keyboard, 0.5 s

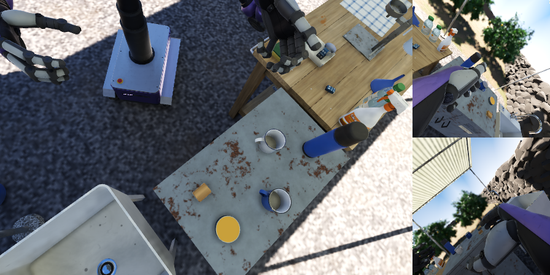R -375 574 460, 99 14 -5, -3 -12 -99, 130, tips 26 4 218, 37 159 220, 7 161 219, -22 161 213, -48 165 188. L 241 488 419, -48 19 -85, -85 -35 40, 0, tips 112 -168 139, 40 -140 183, 8 -147 194, -23 -137 185, -46 -73 124. Camera 1710, 12 95 29, 99 -13 0

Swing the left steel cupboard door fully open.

R> d40 f28 s40 l1 x41 thumb 0 17 0 index 0 -18 0 middle 0 -20 0 ring 0 -20 0 little 0 -18 2 L> a64 f101 w1 k1 e14 little 2 2 -10
